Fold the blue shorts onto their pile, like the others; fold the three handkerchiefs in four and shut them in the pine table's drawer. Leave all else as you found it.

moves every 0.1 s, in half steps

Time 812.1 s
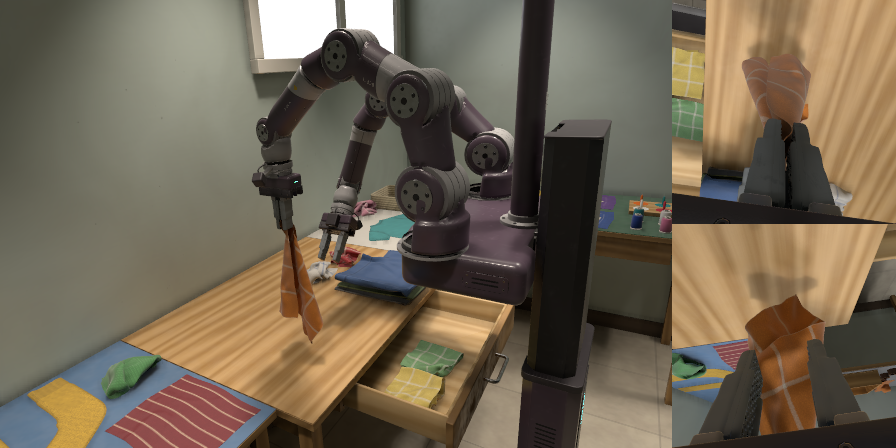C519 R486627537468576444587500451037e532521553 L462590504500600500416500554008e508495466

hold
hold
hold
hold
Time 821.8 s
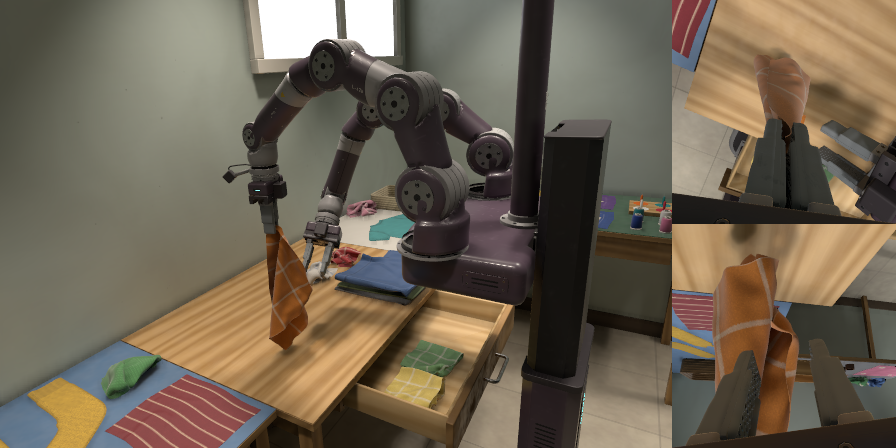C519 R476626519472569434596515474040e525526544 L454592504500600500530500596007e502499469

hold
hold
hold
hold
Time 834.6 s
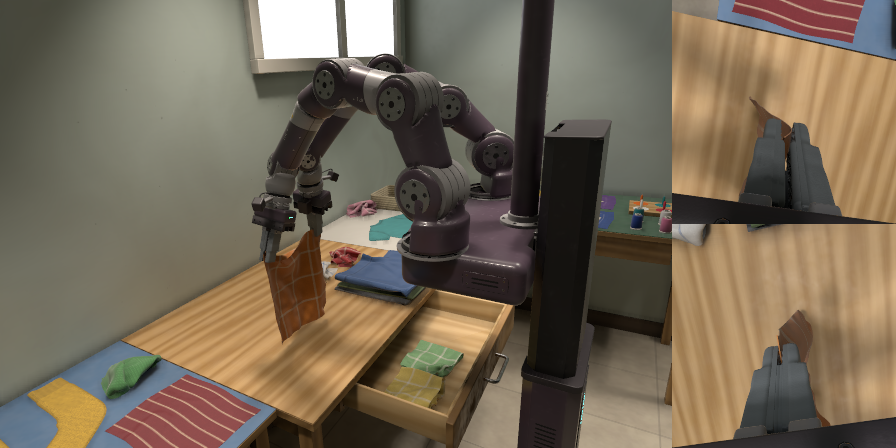C519 R479608543502597523584511447002e529505524 L450608498475595480416490554008e502507475

hold
hold
R486500512501500502500 L486500512502498504500
R465502524503500505500 L466500526503498505500
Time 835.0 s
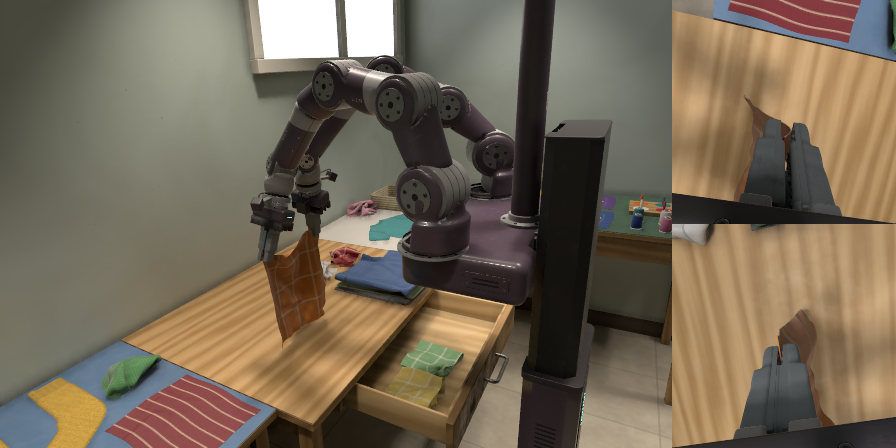C519 R476609545502597524584512447002e528506525 L447609500474594480416488553008e502508476

R447504538504500509500 L449504537504500507500
R437508545507500510500 L439508544505502511500
R442512540508500512500 L443510542509502513500
R453512532507500514500 L454512534509500513500
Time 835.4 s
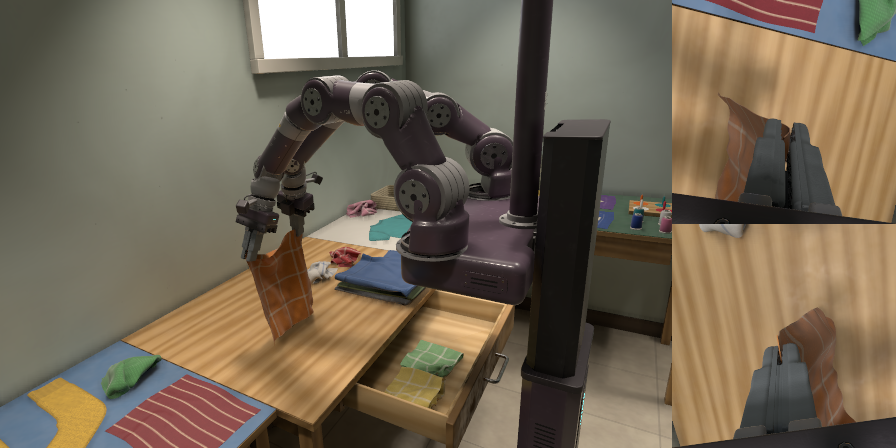C519 R463611554495596528583519447002e523514528 L435611509468593484417480553008e496515480

R471514519506500513500 L473514522508500512500
R485516510507500510500 L488518513507500510500
R496524504 L496524504
R500532500 L498530501
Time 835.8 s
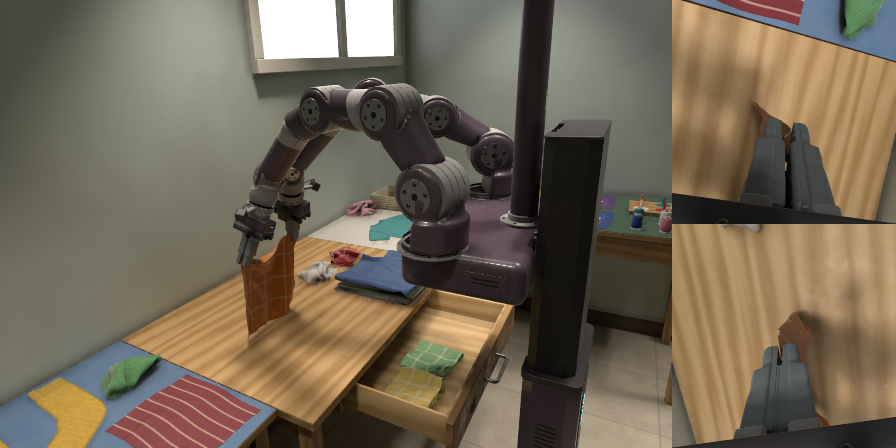C519 R460616556490595531581526448002e521518529 L431616511463592487418474552008e494519482

R502536499 L500534500
R504534498 L504536498
R510530493497500499500 L512530492497500499500
R520524486496500497500 L520524486496500497500
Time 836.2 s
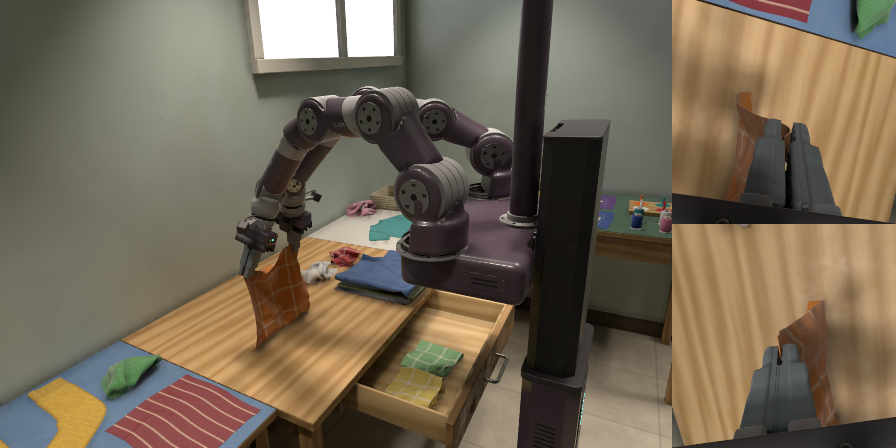C519 R461624555491595530582524447002e519523529 L432624510464592486418476552008e493524483

R530520479498500496500 L528520479498500496500
R535520476498498496500 L534520474497500495500
R535522476497500495500 L536522473497500495500
R535524476495500494500 L535522476496500493500
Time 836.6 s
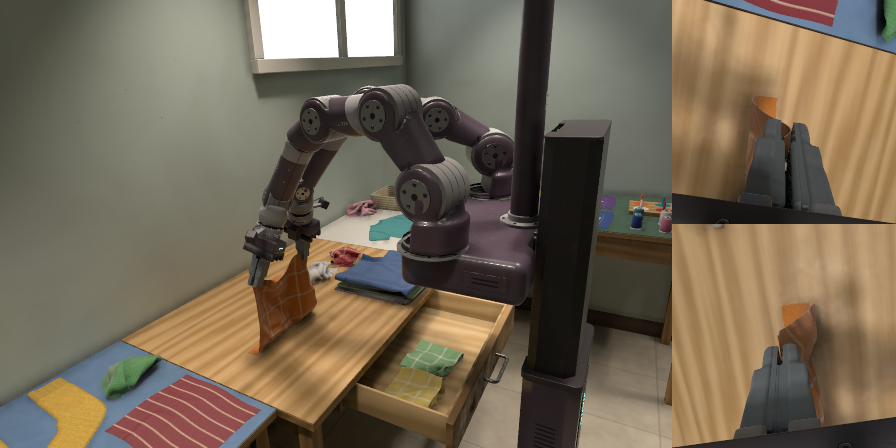C519 R468629550494596528582521447002e519523527 L439629505467593485417479552008e494524482

R535526476495500494500 L535524476495500494500
R537526475496500493500 L537526475495500494500
R538524474496500491500 L537526475496500491500
R538524474494500492500 L538526472496500491500
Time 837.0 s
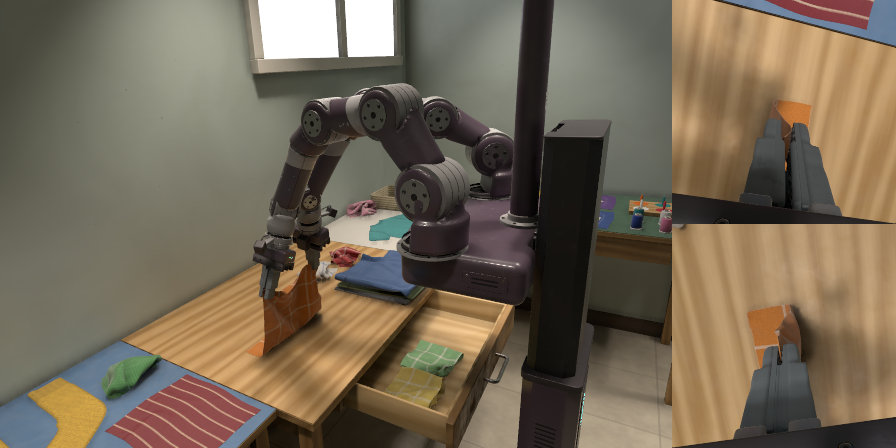C519 R475634545499597525583515447002e518524525 L446634500472594481417485553008e495525482

R538526477495500494500 L538526474495500494500
R539526476495500494500 L538526477495500494500
R539526476495500494500 L539526476496500491500
R538526479496500491500 L539526476496500493500
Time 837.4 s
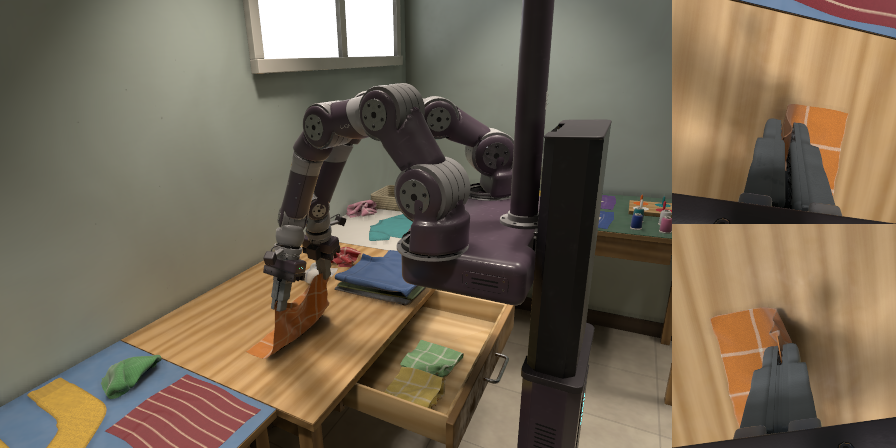C519 R483641539505598521584508447002e518525524 L455641494478595478416493554008e495527482

R538526479496500493500 L538526477495500494500
R538524477495500494500 L536524478496500493500
R534522479495500494500 L534522479497500495500
R531518482497500495500 L529518481498500496500
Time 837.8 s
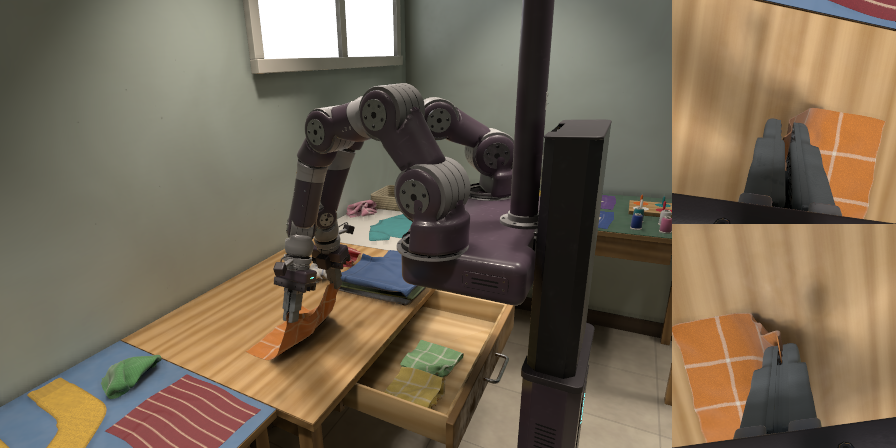C519 R491647534509598518584502447002e517528522 L462647489482595475416498554008e496530482

R523514488498500496500 L524514486498500496500
R516510492 L518508491498500496500
R511504495 L509504496
R505500497499500498500
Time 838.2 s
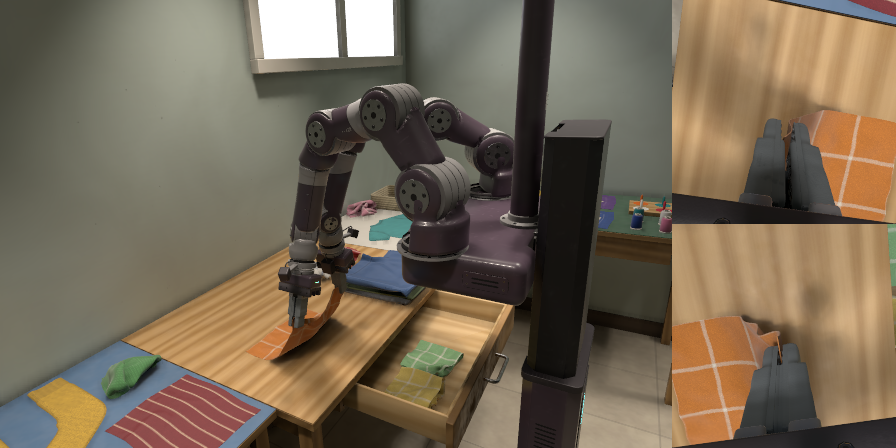C519 R493649533511598518585501447002e517529521 L465649488484595474416500554008e496531482

hold
R503498501
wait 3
R503498501
hold
hold
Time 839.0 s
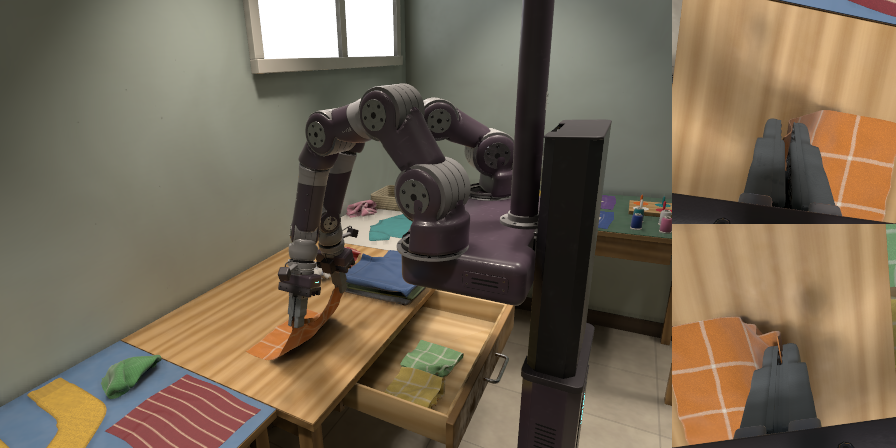C519 R493648533511598518585500447002e517529521 L465649488484595474416500554008e496531482

hold
R497502504 L497502504
R491504509 L493506508
R483506515 L484512513
R476508519 L479516517
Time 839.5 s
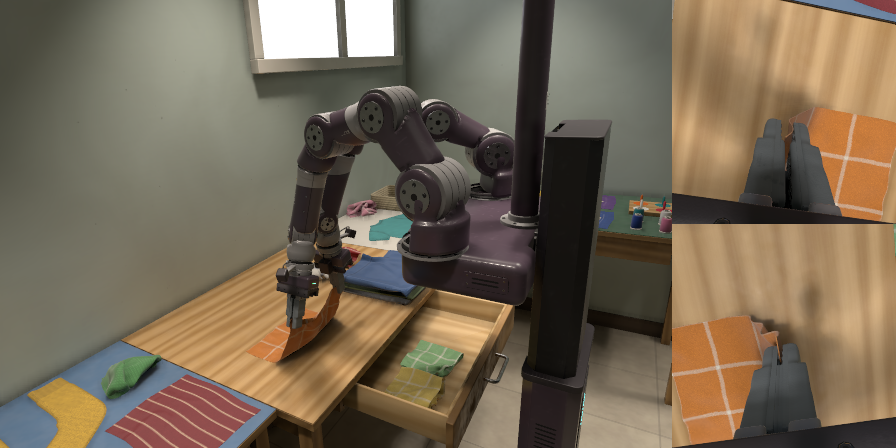C519 R492649534512598517584500446002e516531522 L463650489484595474416500554008e495533484

R476512519 L477516516
R473512518 L475516517
R471510519 L473514518501500502500
R471512519501500502500 L472514521502500504500
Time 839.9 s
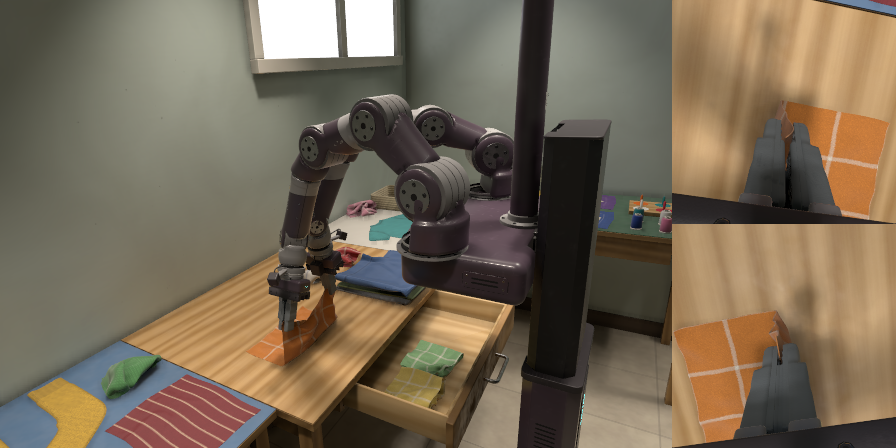C519 R485652539512598517584499446002e515536525 L456654493484595474416500554008e491539486

R470514520502500504500 L470514521
R470514520 L470514520
R470514520 L471514519501500502500
R471516519502500504500 L475514517502500504500
